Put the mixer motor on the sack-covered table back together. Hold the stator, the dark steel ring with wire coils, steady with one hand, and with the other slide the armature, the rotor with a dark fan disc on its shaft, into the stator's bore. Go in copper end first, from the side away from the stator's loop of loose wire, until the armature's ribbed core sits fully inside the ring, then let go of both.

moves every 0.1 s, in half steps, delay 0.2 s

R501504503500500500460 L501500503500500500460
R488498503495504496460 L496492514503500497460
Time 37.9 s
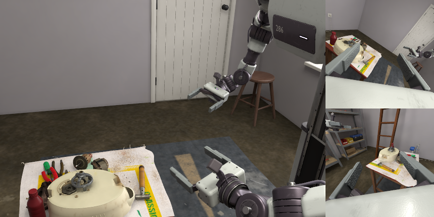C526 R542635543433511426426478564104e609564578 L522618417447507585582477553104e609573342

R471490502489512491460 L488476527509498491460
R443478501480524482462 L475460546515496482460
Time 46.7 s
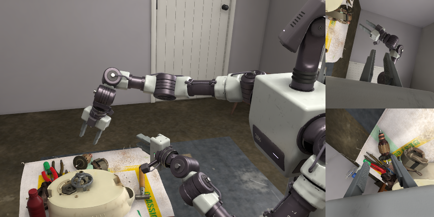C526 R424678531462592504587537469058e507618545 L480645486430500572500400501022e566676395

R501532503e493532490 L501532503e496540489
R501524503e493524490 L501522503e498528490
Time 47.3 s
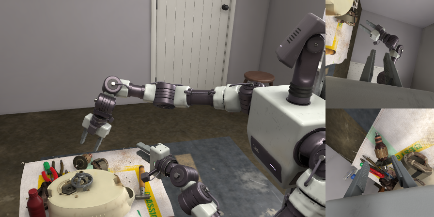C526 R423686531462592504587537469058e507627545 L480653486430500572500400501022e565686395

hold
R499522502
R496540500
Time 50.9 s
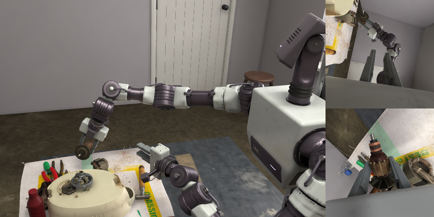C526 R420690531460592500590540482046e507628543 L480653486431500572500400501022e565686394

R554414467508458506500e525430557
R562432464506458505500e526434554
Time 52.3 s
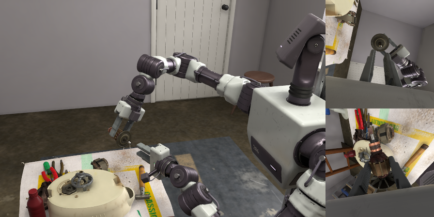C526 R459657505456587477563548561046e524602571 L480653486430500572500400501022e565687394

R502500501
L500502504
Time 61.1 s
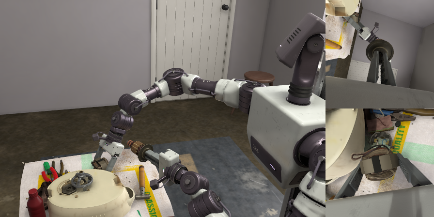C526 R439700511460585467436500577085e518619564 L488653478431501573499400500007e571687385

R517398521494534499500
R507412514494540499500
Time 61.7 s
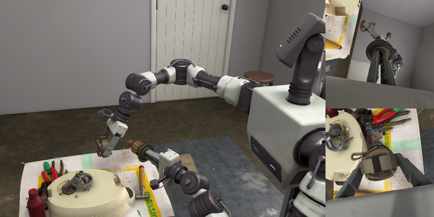C526 R442676515450584478464503593085e524610572 L488653478431501573499400500007e571687385

R503442503495544502500e476462470
R506448501495544502500e473460464
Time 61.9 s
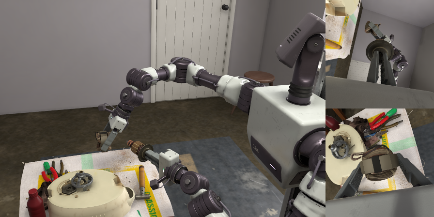C526 R442670516447583484478505597085e524607571 L488653478431501573499400500007e571687385

R511454500496544500500e473456462
R514462498494544499500e471454456
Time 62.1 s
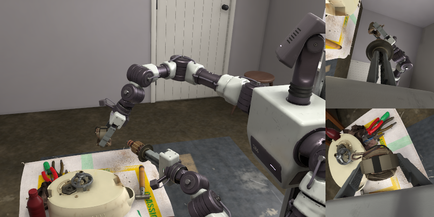C526 R442665516445583490492507599085e523605570 L488653478431501573499400500007e571687385

R518470495493544501500e472442450
R521480492495544502500e473436444
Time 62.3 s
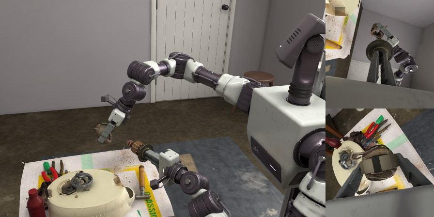C526 R443661516444583497507509599085e521601567 L488653478431501573499400500007e571688385

R525486489496544500500e473432438
R529490489496544500500e474434431
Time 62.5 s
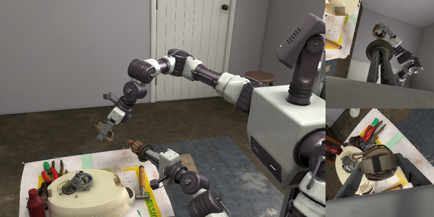C526 R445658515444583503521511597085e519597564 L488653478431501573499400500007e571688385

R533492486494544499500e475434425
R536496483495544502500e477432419
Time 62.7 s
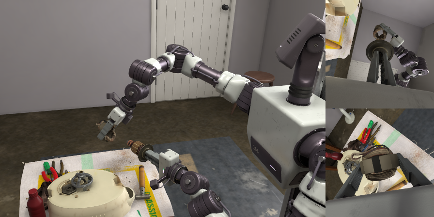C526 R447657514445583510535512593085e517591560 L488653478431501573499400500007e571688385

R538496478495544502500e479432410
R543498473496542500500e484434405
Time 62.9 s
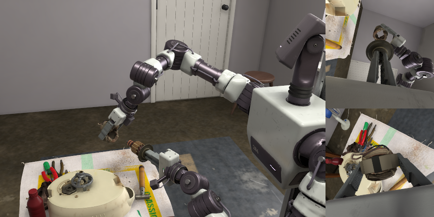C526 R450657513447583516548514587085e516586555 L488653478431501573499400500007e571688385

R540496474496534500500e488442409
R534496478496526500500e493452422
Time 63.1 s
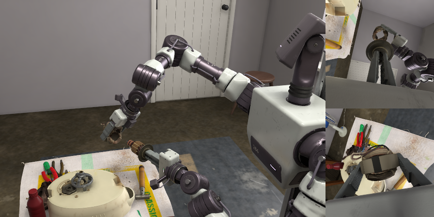C526 R454657510449583522560516579085e514580548 L488653478431501573499400500007e571688385

R521498488e496468446
R511498494498506499500
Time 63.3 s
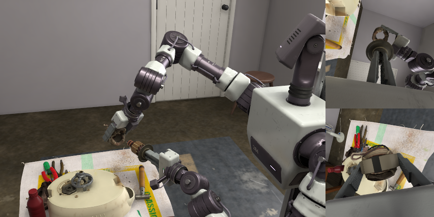C526 R457657508451583526568517572085e513575541 L488653478431501573499400500007e571688385

hold
hold
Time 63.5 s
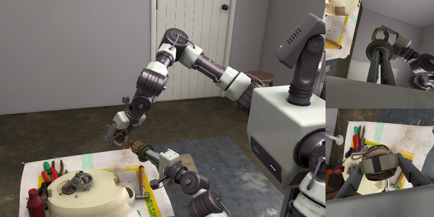C526 R459657506453584528571517569085e513571537 L488653478431501573499400500007e571688385

hold
L492500512503500503500
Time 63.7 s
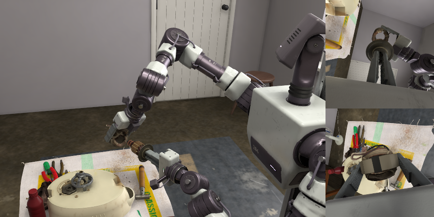C526 R459657506453584528571517568085e513571536 L488653478431501573499400500007e571688385

L480500524
L467500540505500504500
L460498545506500507500
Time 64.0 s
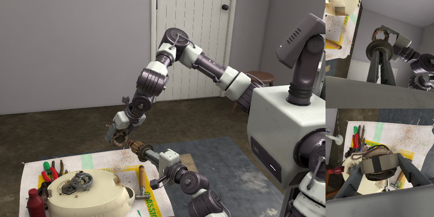C526 R459657506453584528571517568085e513571536 L488653478431500573500400500007e571688386

L456500548506500507500
L456500548506500507500
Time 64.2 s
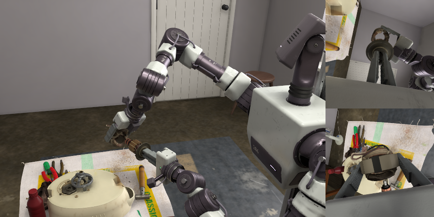C526 R459657506453584528571517568085e513571536 L486653480431499573500400499007e569688389

L461500544506500505500
L468500538505500504500
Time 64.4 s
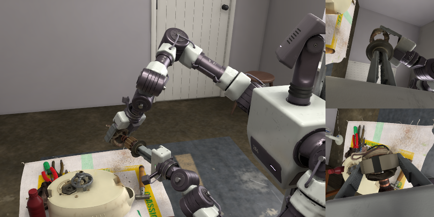C526 R459657506453584528571517568085e513571536 L480653486432496573503400497007e567687394

L476500529505500504500
L484500521
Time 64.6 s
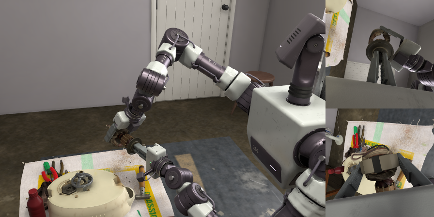C526 R459657506453584528571517568085e513571536 L476653490432494573504400495007e564687399

L492502512
hold
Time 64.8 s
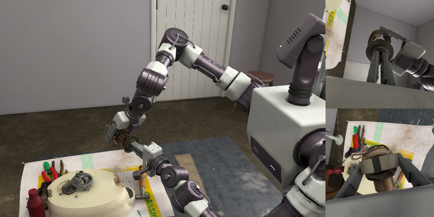C526 R459657506453584528571517568085e513571536 L473653493432492573505400494007e563686402

hold
hold
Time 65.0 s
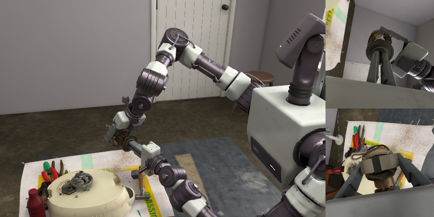C526 R459657506453584528571517568085e513571536 L472653494432492573505400494007e562685403

hold
L501498503
L498498504
R501498503501500503500 L497498507
L497498507
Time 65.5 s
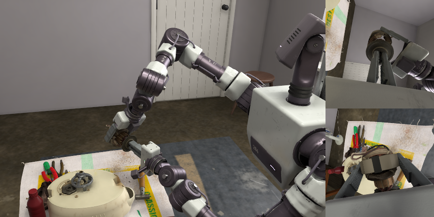C526 R459657506453584528571517568085e513571536 L472653494432492573505400494007e562685403

L497498507
R504498502500500500500 L498500504
